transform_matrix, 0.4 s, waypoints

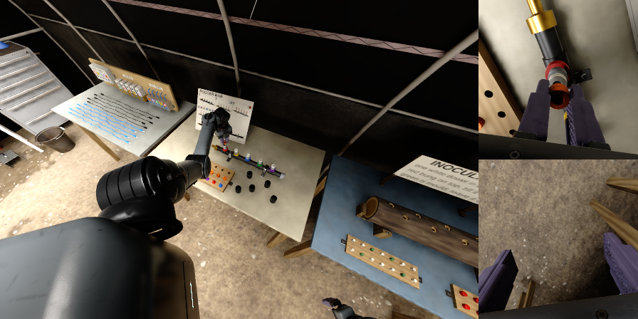R 469 -163 925, 0 0 -100, 0 100 0, 94. L 285 748 949, 0 0 -100, 96 27 0, 21. Base. Head 73 55. Camera 181 69 1720, 16 55 -82, 96 -29 0
right matrix: -1.000 0.000 0.000 0.469 0.000 1.000 0.000 -0.163 0.000 0.000 -1.000 0.925; gripper: 0.094
left matrix: -0.268 0.963 -0.005 0.285 0.963 0.268 0.001 0.748 0.002 -0.004 -1.000 0.949; gripper: 0.021
base: 0.000 0.000 0.000
head: 1.282 0.958

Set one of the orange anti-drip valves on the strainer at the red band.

left matrix: -0.268 0.963 -0.004 0.283 0.963 0.268 0.002 0.748 0.003 -0.004 -1.000 0.932; gripper: 0.000
